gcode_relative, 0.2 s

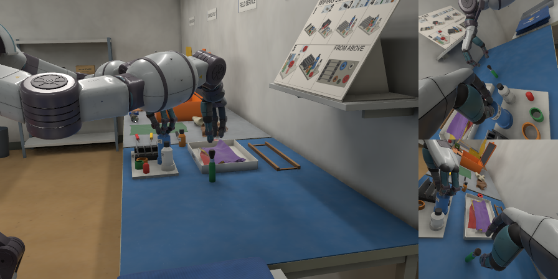R 873 -28 163, 0 1 -100, 39 92 1, 49, tips 21 23 153, 30 93 155, 6 93 154. L 696 158 142, 12 -3 -99, -78 62 -11, 8, tips 22 -44 152, 30 -70 153, 6 -75 155. Base. Camera 765 -1241 455, 7 97 -25, 100 -8 -2

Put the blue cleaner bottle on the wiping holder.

T1 G91 G1 X0.0 Y0.0 Z0.0 A0.0 B0.0 C0.0 S49.4
T2 G91 G1 X-0.1 Y-0.1 Z-4.5 A0.0 B0.0 C0.0 S0.0
